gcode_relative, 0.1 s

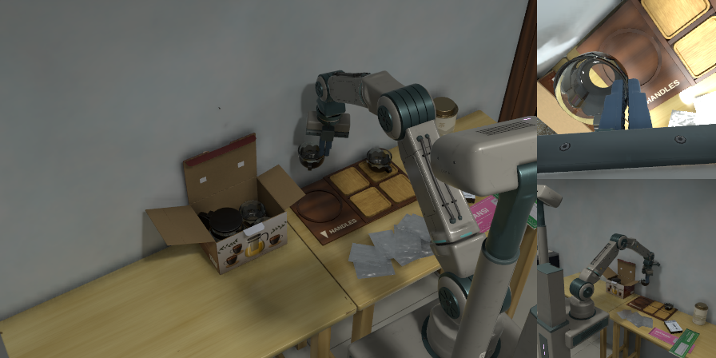R 685 -54 949, 8 3 -100, -55 -83 -7, 4. Base. Camera -489 733 2214, 64 -33 -70, -49 -87 -3

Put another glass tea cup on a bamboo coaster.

G91 G1 X3.4 Y-18.6 Z-10.0 A-0.1 B0.1 C5.6 S0.2
